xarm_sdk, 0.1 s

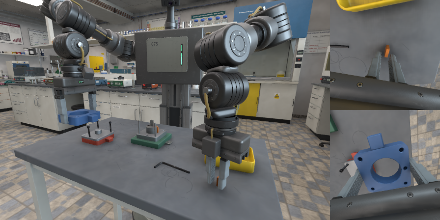R 568 -169 130, 0 0 -100, 98 -17 0, 92. L 631 254 22, 0 0 -100, 49 87 0, 18. Camera 987 234 267, -94 -27 -23, -27 96 0
right.set_servo_cartesian([568.2, -168.7, 130.0, 179.9, 0.1, 80.0])
right.set_gripper_position(710)
left.set_servo_cartesian([631.3, 254.1, 21.7, -179.9, -0.1, 150.6])
left.set_gripper_position(136)

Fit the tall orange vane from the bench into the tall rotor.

right.set_servo_cartesian([567.4, -168.5, 133.9, 180.0, 0.1, 80.0])
right.set_gripper_position(631)
left.set_servo_cartesian([630.6, 254.7, 14.8, -180.0, 0.1, 150.6])
